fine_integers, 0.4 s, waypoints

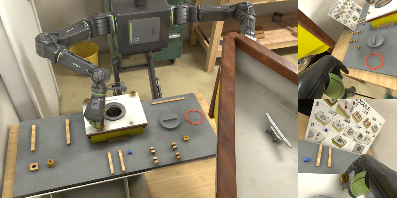R 538 -301 131, 0 1 -100, 88 -48 -1, 9, tips 13 30 125, 16 63 125, 7 44 64, -10 42 57, -22 41 52. L 497 295 191, 1 0 -100, -68 73 -1, 22, tips 15 -21 124, 15 -73 125, 7 -43 74, -10 -40 66, -21 -39 60. Base. Camera 1373 -308 1095, -69 18 -70, 25 97 1
53848,-30075,13095,-26948,-15966,-58,873,1303,2965,12458,1598,6260,12519,674,4416,6354,-970,4180,5683,-2184,4148,5184,49676,29499,19146,-11541,29143,-73,2222,1529,-2088,12429,1491,-7315,12541,666,-4305,7431,-968,-4014,6607,-2102,-3938,5978,0,0,0

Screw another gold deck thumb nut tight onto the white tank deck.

53919,-29976,13107,-31371,-2700,-77,0,1894,4391,12064,1605,5299,12210,674,4489,6304,-1067,4324,5544,-2173,4214,5123,49735,29566,19073,-11542,29145,-70,2192,1500,-2024,12429,1491,-7277,12538,664,-4313,7449,-972,-4063,6547,-2080,-3940,5992,13,-1,0
